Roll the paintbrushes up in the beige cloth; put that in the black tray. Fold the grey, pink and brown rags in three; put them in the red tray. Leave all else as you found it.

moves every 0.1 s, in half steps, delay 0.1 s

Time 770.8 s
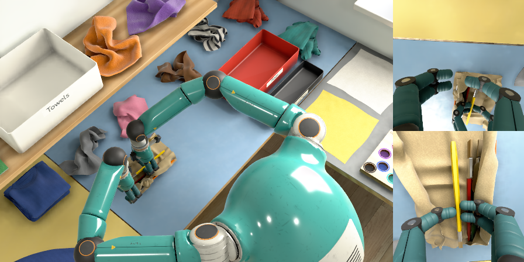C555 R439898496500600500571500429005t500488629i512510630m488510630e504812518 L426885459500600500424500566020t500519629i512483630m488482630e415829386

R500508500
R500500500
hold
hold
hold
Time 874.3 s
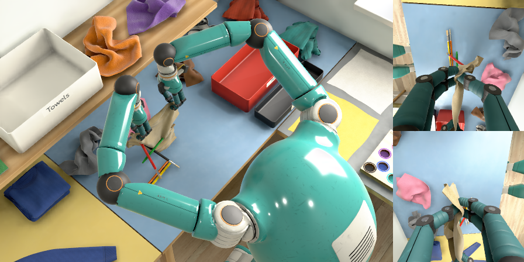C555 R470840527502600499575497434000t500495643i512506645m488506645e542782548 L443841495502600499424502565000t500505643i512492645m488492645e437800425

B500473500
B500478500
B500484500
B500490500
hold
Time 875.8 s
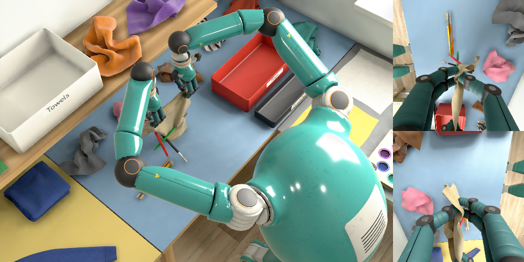C555 R478840537502600498575497434000t500495643i512506645m488506645e549782557 L451841505502600499424502565000t500505643i512492645m488492645e444800433

hold
hold
hold
hold
hold
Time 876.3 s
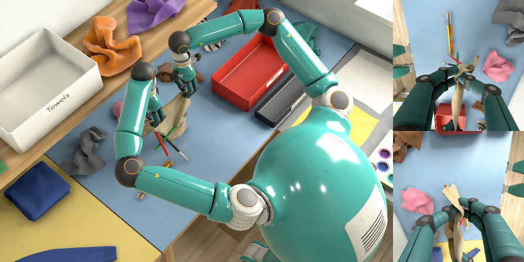C555 R478840537502600498575497434000t500495643i512506645m488506645e549782557 L451841505502600499424502565000t500505643i512492645m488492645e444800433

hold
R507500501 L507500501
R515500503 L515500503
R523500505 L526500506
R531502506 L532502508
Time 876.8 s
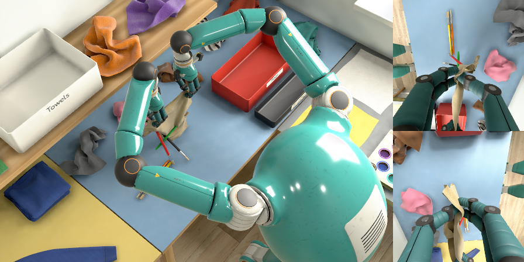C555 R481841537502600499576497434000t500495643i512506645m488506645e551782558 L454841506502600499424502565000t500505643i512492645m488492645e444799434

R534502509 L533502507
R534500509 L533502507
R533500507 L533500507
R533502507 L533502507
R533502507 L533502507
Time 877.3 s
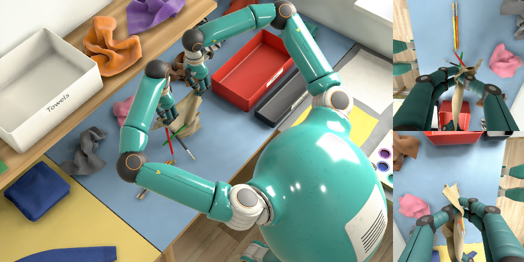C555 R491841539502600499575498434000t500495643i512506645m488506645e560781563 L463841507502600499424502565000t500505643i512492645m488492645e445799437

R533500507 L533502507
R533500507 L533500507
R533502507 L533500507
R533502507 L533502507
R532502508 L532502508
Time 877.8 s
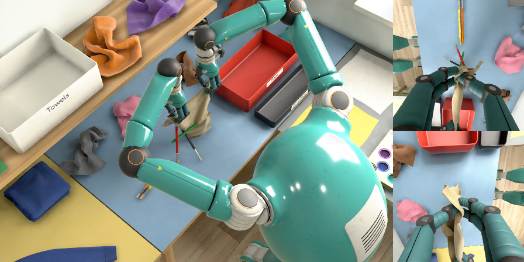C555 R500841541502600498575498434000t500495643i512506645m488506645e568780567 L472842509502600499424502565000t500505643i512492645m488492645e446798441

R527506508 L529506507
R522512506 L522512506498500501500
R512520505 L512520505
R503526505 L503526505
R497524504 L497524504
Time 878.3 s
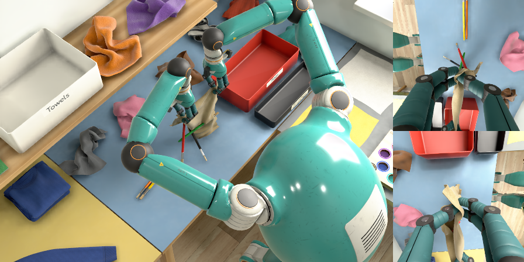C555 R504845543502600498576497434000t500495643i512506645m488506645e572782570 L477846511502600498424502565000t500505643i512492645m488492645e447800444

R499518503 L496518502
R500510500 L498510501
hold
hold
hold
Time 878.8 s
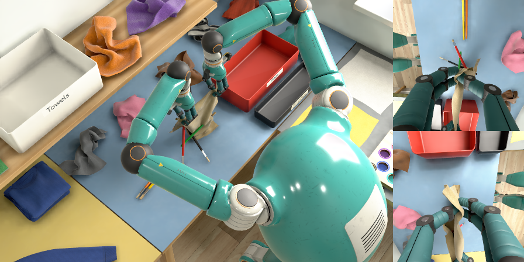C555 R504848543502600498576497434000t500495643i512506645m488506645e572783570 L477848511502600498424502565000t500505643i512492645m488492645e447801444

hold
hold
hold
hold
hold
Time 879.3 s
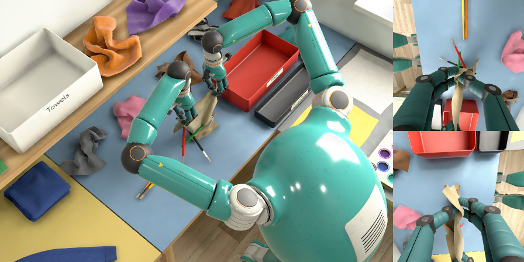C555 R504848543502600498576497435000t500495643i512506645m488506645e572783570 L477848511502600498424502565000t500505643i512492645m488492645e447801444

hold
hold
R496504505e499496498 L496506505
R491510509 L490512508
R484518513 L486518512
R481522515 L484522516
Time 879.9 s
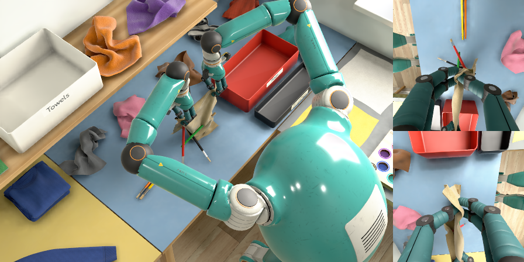C555 R502850544502600498576497435000t500495643i512506645m488506645e570783570 L475850513502600498424503565000t500505643i512492645m488492645e447802445

R480524518 L482522517
R480524518 L480522518
R480524518499500503500 L480524518
R480524518 L480524518
R480524518 L482524517
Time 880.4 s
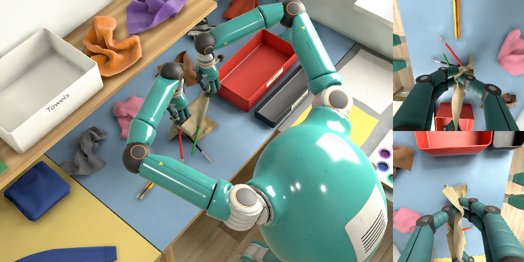C555 R497856549502600498576497435000t500495643i512506645m488506645e566788571 L470857518502600498424503565000t500505643i512492645m488492645e447806448

R481522515 L481524515
R483524514 L481524515
R483526514 L484526516
R484528516 L485528515
R484528513 L484530513
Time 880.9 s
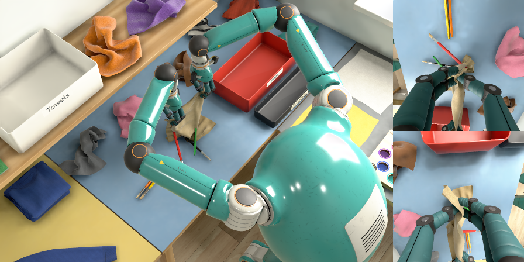C555 R492863553502600498576497435000t500495643i512506645m488506645e562792571 L465864522502600498424503565000t500505643i512492645m488492645e448810450

R484530513 L483530511
R486530512 L484528513
R484528513 L487528514
R484528513 L486530512
R484528513 L484530513
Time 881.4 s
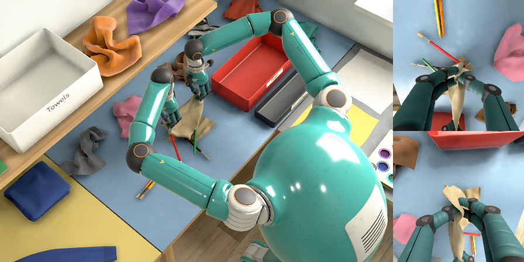C555 R488871557502600498576497435000t500495643i512506645m488506645e558797571 L461872525502600498424503565000t500505643i512492645m488492645e448814453

R486530512e484512495 L484528513
R486530512 L486528512
R484528513 L486530512
R483528511 L484528513
R483528514 L484528516
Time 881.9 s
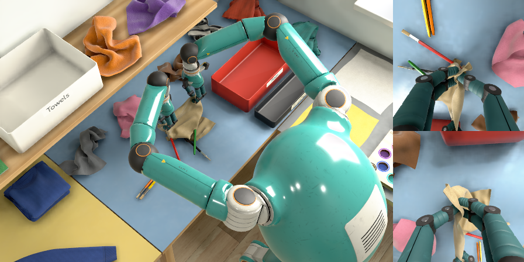C555 R484879560502600498576497435000t500495643i512506645m488506645e554801570 L457880529502600498424503565000t500505643i512492645m488492645e449819455

R483526514 L482526517
R482526517 L481526515
R482524517 L481524515
R479524516 L482524517
R481524515 L482524517
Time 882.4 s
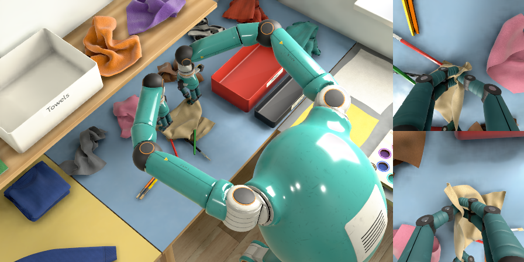C555 R479886565502600498576497435000t500495643i512506645m488506645e549807568 L452887533502600498424503565000t500505643i512492645m488492645e452823460

R481526515 L482526517
R482526517 L484526516
R483526514 L483526514
R486520512 L486520512
R490516508 L490514508
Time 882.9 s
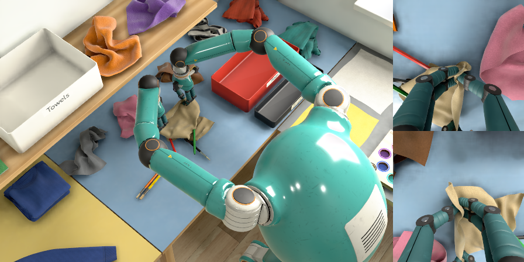C555 R474893569502600498576497435000t500495643i512506645m488506645e544814565 L447893537502600498424503565000t500505643i512492645m488492645e456827464

L496508505
R498502501
hold
hold
hold
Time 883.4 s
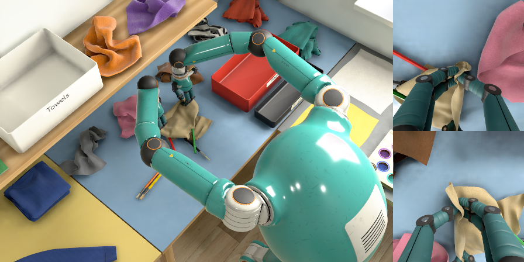C555 R474894569502600498576498435000t500495643i512506645m488506645e544814565 L447894538502600498424502565000t500505643i512492645m488492645e456828465

hold
hold
hold
hold
hold
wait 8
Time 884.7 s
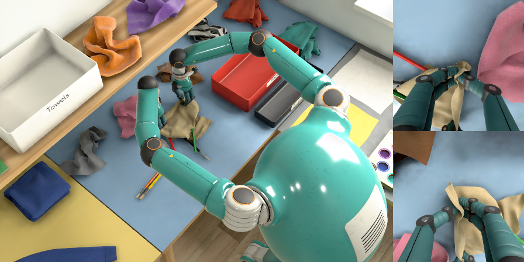C555 R474894569502600498576498435000t500495643i512506645m488506645e544814565 L447894538502600499424502565000t500505643i512492645m488492645e456828465

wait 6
L500502500
L500506500
L497508499
L497508499499500498500
hold
hold
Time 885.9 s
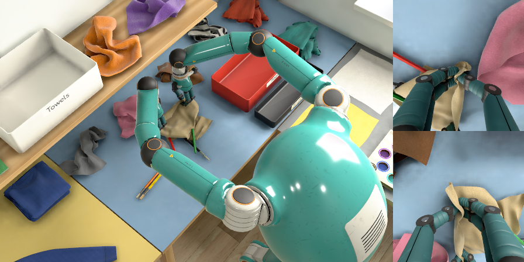C555 R474894569502600498576498435000t500495643i512506645m488506645e544814565 L446896537502600498424503565000t500505643i512492645m488492645e457828465

hold
hold
Lt500492496i500508497m500508497
Lt500501499i500499499m500500499
Lt500513502i500489501m500489501
Lt500518502i500485501m500485501
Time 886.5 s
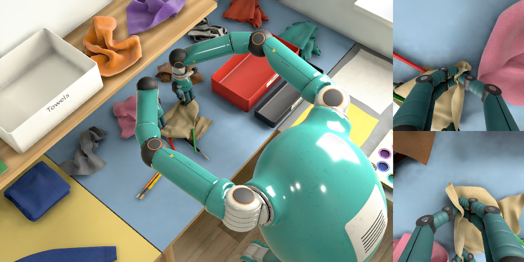C555 R474894569502600498576498435000t500495643i512506645m488506645e544814565 L446896538503600498424503565000t500507643i512492645m488492645e456828465

Lt500516502i500486501m500486501
Li500492501
Lm500497500
hold
hold
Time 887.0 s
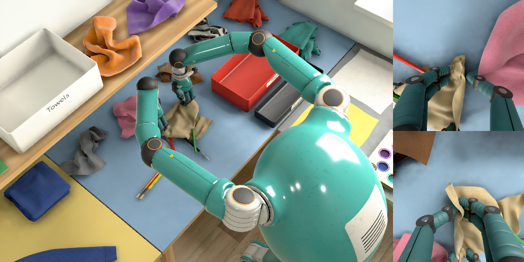C555 R474894569502600498576498435000t500495643i512506645m488506645e544814565 L446896538503600498424503565030t500524645i512477647m488477646e456828465

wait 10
L502486499
L504472495501500502500t500503500i500497500m500497500
L511460487501494502500
L517456477501488502500t500504500i500496500m500495500
L521460468501480502500t500507500i500493500m500492500
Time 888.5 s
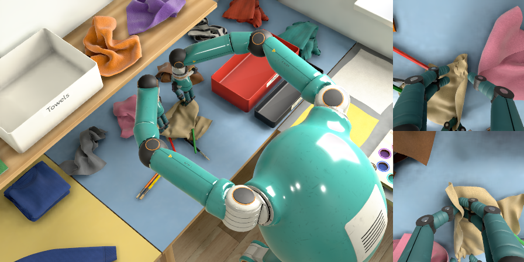C555 R474894569502600498576498435000t500495643i512506645m488506645e544814565 L448889536501600499423502563035t500527645i512474647m488475646e453824461

L526470461501474502500t500504500i500496500m500496500
L527478458503470501500t500511500i500489500m500489500e473474455
L525482462502468499500t500504500i500496500m500496500e479478461
L522488465500468500500t500510500i500489500m500489500
L519494469500470500500t500503500i500496500m500496500
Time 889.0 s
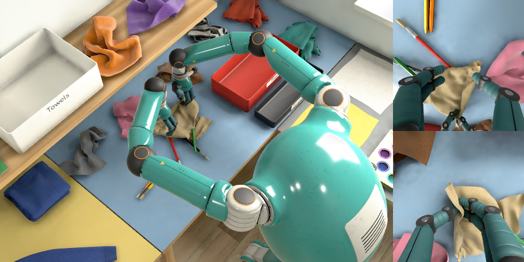C555 R474894569502600498576498435000t500495643i512506645m488506645e544814565 L455882525500600501409500541054t500536645i512465647m488465646e447818450

L517496473499470498500t500511500i500489500m500489500
L518498474499468498500t500504500i500496500m500497500
L518500474499468498500t500511500i500490500m500490500
L516500475500470500500t500503500i500496500m500496500
L516498475500470500500t500511500i500489500m500489500
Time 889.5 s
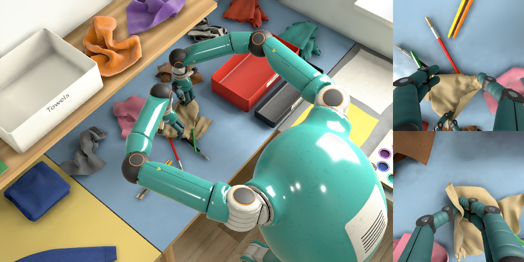C555 R474894569502600498576498435000t500495643i512506645m488506645e544814565 L460882518500600500401500513077t500548646i512454647m488454647e444817444

L518498474499470498500t500503500i500496500m500496500
L518498474499470498500t500510500i500490500m500490500
L518498474500470500500t500503500i500497500m500497500
L517498473500468500500t500510500i500490500m500490500
L516500475499470498500t500503500i500498500m500498500
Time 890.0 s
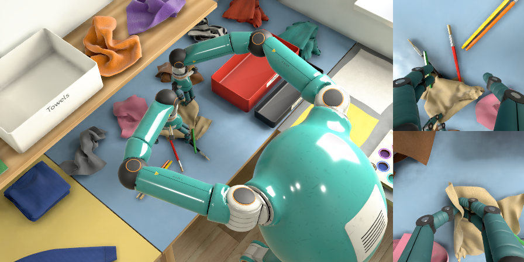C555 R474894569502600498576498435000t500495643i512506645m488506645e544814565 L464881511499600500401499484096t500557646i512444647m488444647e442816439

L512500480499476498500t500509500i500491500m500491500
L510500485500482500500t500512500i500488500m500488500
Li500488500
Lt500505500i500492499m500492499
L500500500t500504499
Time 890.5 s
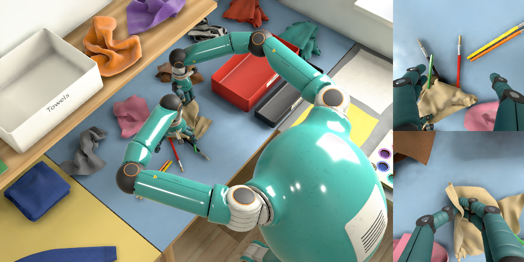C555 R474894569502600498576498435000t500495643i512506645m488506645e544814565 L467881507499600500405500468126t500572646i512428647m488429647e442816437

Lt500503500
Lm500499500
hold
hold
hold
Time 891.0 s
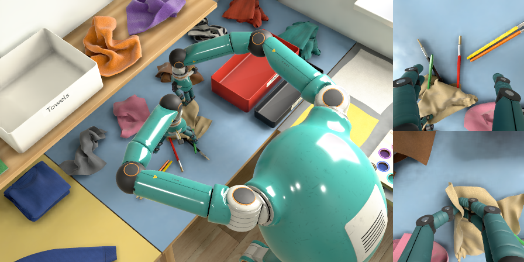C555 R474894569502600498576498435000t500495643i512506645m488506645e544814565 L467881507500600500405500468126t500575646i512426647m488426646e442816437

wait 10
Lt500496500i500504500m500504500
L498502501t500488500i500512500m500512500
L498504501i500512500m500512500
L499504503t500491499i500511500m500511500
L499504503500498500500t500493500i500511500m500511500
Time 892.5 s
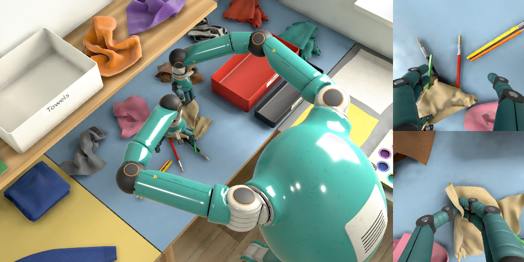C555 R474894569502600498576498435000t500495643i512506645m488506645e544814565 L467882507500600500405500468106t500563646i512440647m488439647e442816437

L497506504t500494500i500511500m500511500
Lt500494500i500511500m500511500
L499504503t500493500i500511498m500511498
L499506503t500492499i500511493m500511493
L497506504t500492500i500512488m500512488
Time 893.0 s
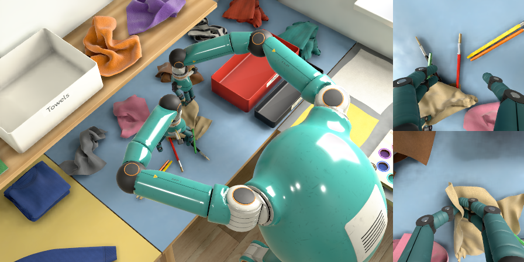C555 R474894569502600498576498435000t500495643i512506645m488506645e544814565 L466883508500600500405500467078t500553646i512457644m488457644e442817438

L497504504t500491498i500512486m500512486
L499504503t500491494i500511490m500511490
L498506501t500491491i500511495m500511495
L498506501t500490489i500510499m500510499
L499504503t500489489i500511500m500511500
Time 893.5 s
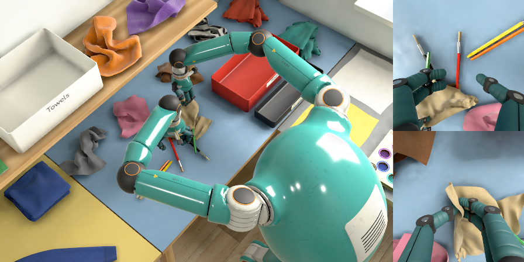C555 R474894569502600498576498435000t500495643i512506645m488506645e544814565 L466884508500600500405500467045t500538637i512475631m488475631e442818438

L499504503t500490493i500505500m500505500
L499504503t500493496i500505500m500505500
L497506504t500494499
Lt500495500i500502500
L498504501500498500500t500493500
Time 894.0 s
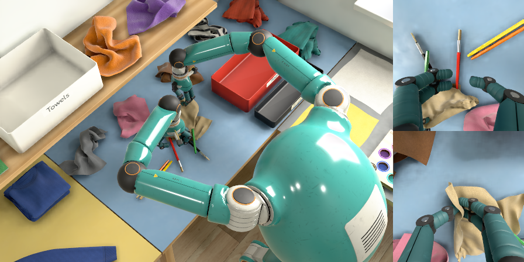C555 R474894569502600498576498435000t500495643i512506645m488506645e544814565 L466886509500600500405500467025t500525629i512483631m488483631e442819439

L499504503t500494500
L497506504t500495500
L497506504t500499499i500502499m500502499
L499506503t500498500i500500499m500500499
L499504503i500499500m500499500
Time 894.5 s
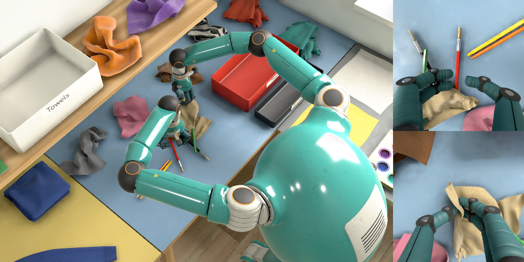C555 R474894569502600498576498435000t500495643i512506645m488506645e544814565 L465887510500600500406500467018t500519629i512484630m488484630e442819440

L498504501i500499500m500499500
L498506501
L497506504
hold
L498502501
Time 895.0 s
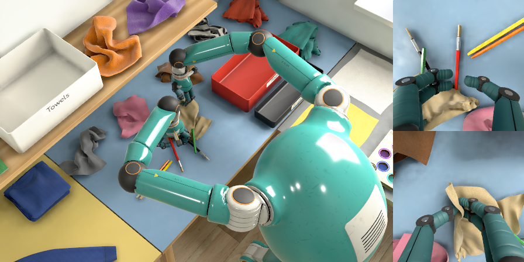C555 R474894569502600498576498435000t500495643i512506645m488506645e544814565 L465888511500600500406500467018t500518630i512483630m488483630e442820440

hold
hold
hold
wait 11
L501506502
L501514502
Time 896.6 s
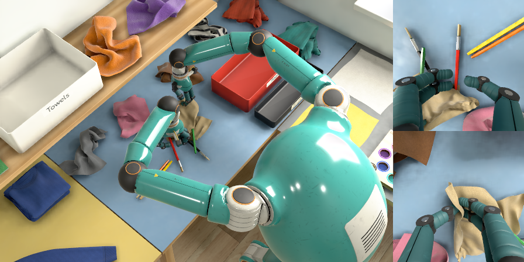C555 R474894569502600498576498435000t500495643i512506645m488506645e544814565 L464889511500600500406500467018t500518630i512483630m488483630e442820440

L500524500499500498500
L500530500
L500532500
L500530500
L500524500
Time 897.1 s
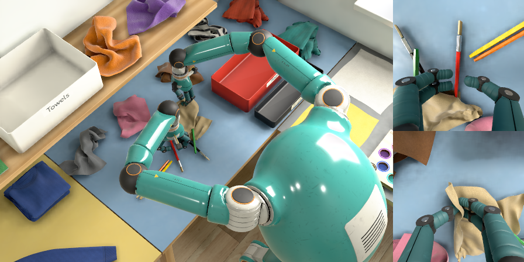C555 R474894569502600498576498435000t500495643i512506645m488506645e544814565 L465896511500600500406500467018t500518630i512483630m488483630e443825441

L501518502
L501510502
hold
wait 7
L500502500
L500506500
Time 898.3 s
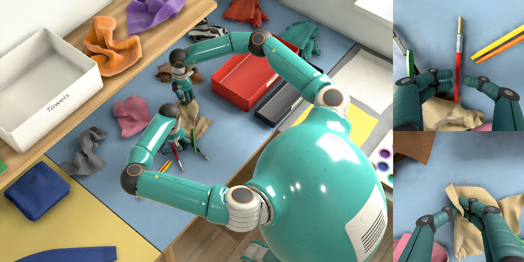C555 R474894569502600498576498435000t500495643i512506645m488506645e544814565 L465899511500600500406500467018t500518630i512483630m488483630e443826441

L500508500
L500508500e500496500
L500506500
L500506500
L500508500
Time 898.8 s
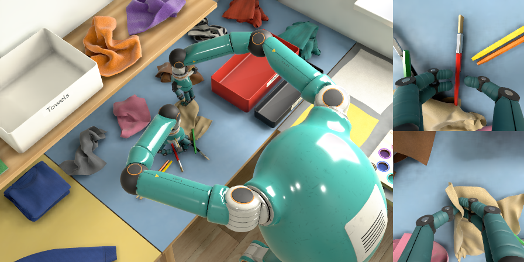C555 R474894569502600498576498435000t500495643i512506645m488506645e544814565 L465900511500600500406500467018t500518630i512483630m488483630e443826442

L500508500
L500506500
L500506500
L500506500
L500508500
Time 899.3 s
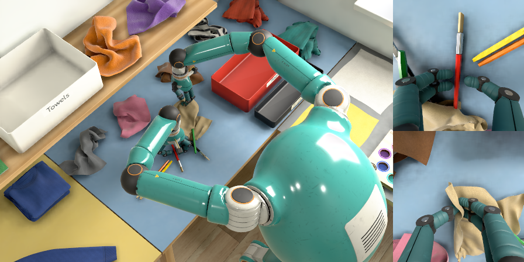C555 R474894569502600498576498435000t500495643i512506645m488506645e544814565 L465902511500600500406500467018t500518629i512483630m488483630e443827442

L500508500
L500500500i500500501
Lm500500501
hold
hold
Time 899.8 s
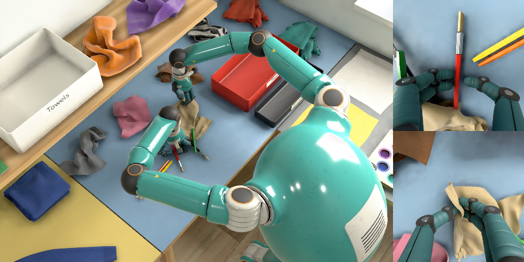C555 R474894569502600498576498435000t500495643i512506645m488506645e544814565 L465902511500600500406500467018t500518629i512483631m488483631e443827442

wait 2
Lt500495500i500505500m500505500
hold
L499502498i500505500m500505500
Lt500497500i500505500m500505500
Lt500497500i500505500m500505500
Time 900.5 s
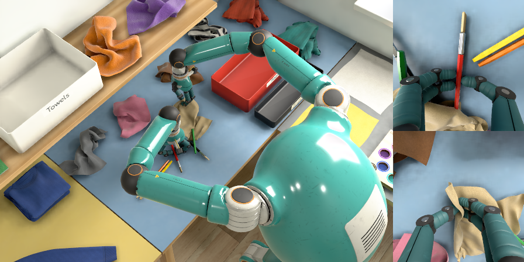C555 R474894569502600498576498435000t500495643i512506645m488506645e544814565 L465902511500600500406500467008t500513629i512488631m488488631e443827442

Lt500502500i500505500m500500499
L500504500t500500499i500500499m500501499
Lt500498498i500501499m500502499
L500502500i500500499
Lt500497499i500501500
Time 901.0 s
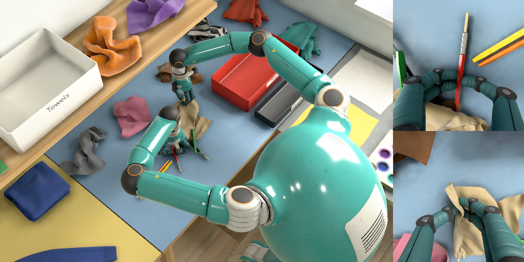C555 R474894569502600498576498435000t500495643i512506645m488506645e544814565 L465902511500600500406500467006t500513629i512490630m488490630e443827442

Lt500497499
L500502500
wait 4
L500496500
L500492500
L501486497
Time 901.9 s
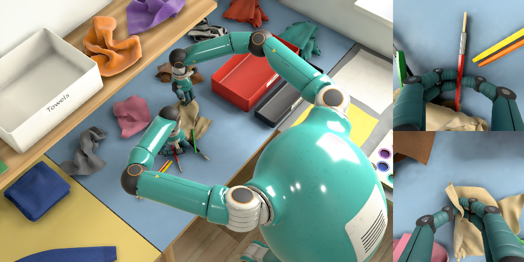C555 R474894569502600498576498435000t500495643i512506645m488506645e544814565 L465902511500600500406500467006t500513629i512490630m488490631e443827441

L504484491t500497499i500502499m500503499
L505486484
L507492480
L508494477
L508496477
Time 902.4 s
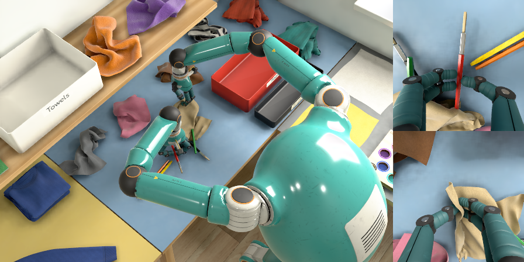C555 R474894569502600498576498435000t500495643i512506645m488506645e544814565 L466899507500600500406500467005t500513629i512490630m488490631e442825438

L508498477
L507500476
L507500476
L508500477
L510500476
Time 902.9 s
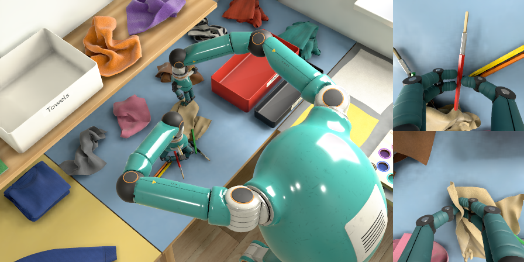C555 R474894569502600498576498435000t500495643i512506645m488506645e544814565 L468898501500600500406500467005t500513629i512490630m488490631e440824433

L510500476
L507500476
L508500477
L506500481
L504500486
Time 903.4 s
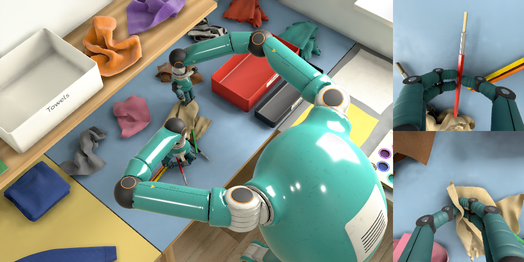C555 R474894569502600498576498435000t500495643i512506645m488506645e544814565 L471898494500600500406500467005t500513629i512490630m488490631e439824428

L503500494
hold
hold
hold
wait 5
L503494489
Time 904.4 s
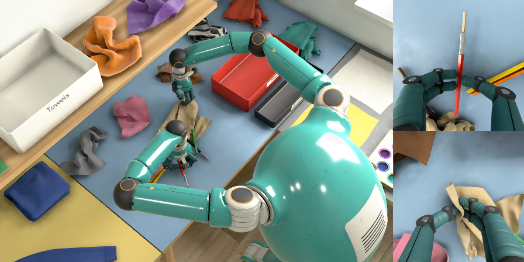C555 R474894569502600498576498435000t500495643i512506645m488506645e544814565 L471898493500600500406500467005t500513629i512490630m488490631e439824428

L505488479500502500500
L503486471502510499500
L499486469500516500500
L494492472500524500500
L489496476500530500500
